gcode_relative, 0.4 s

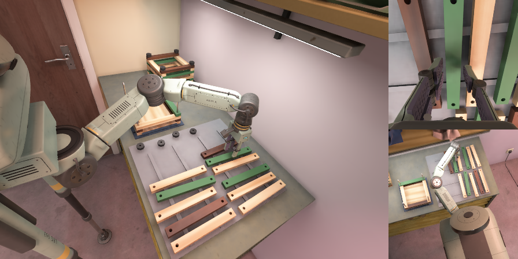R 811 -114 71, 0 0 -100, -10 -100 0, 34. Base. Camera 357 -448 674, 41 59 -69, 87 -49 10

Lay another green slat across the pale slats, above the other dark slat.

G91 G1 X0.1 Y-0.2 Z-28.2
